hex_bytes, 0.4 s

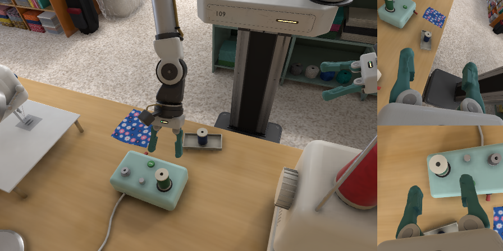R -92 496 357, -16 83 -53, -96 -1 27, 56. L 286 365 433, -87 41 28, 25 -14 96, 72. Camera 665, -5 75 66, 100 7 0

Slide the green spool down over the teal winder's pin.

75A80A64D8008008003A9800800800800800800000
